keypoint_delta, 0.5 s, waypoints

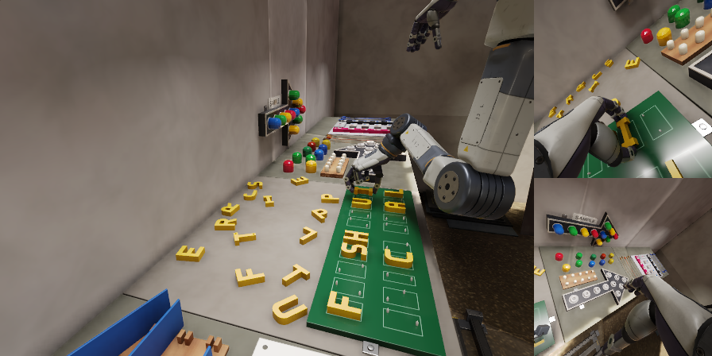R 488 -48 1015, 0 100 0, -25 0 97, 96, tips 15 -12 123, 21 106 124, 4 106 125, -13 107 122, -28 104 102. L 295 367 880, 1 100 2, 94 0 -35, 50, tips 15 -15 124, 23 -80 126, 6 -80 125, -10 -43 56, -22 -41 51. Base. Camera 413, -1 34 94, 100 3 0

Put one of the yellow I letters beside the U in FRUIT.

R499500500 L500508500487500505513500495t501483498i499509499m500508499r500500500l500500500 B500500500
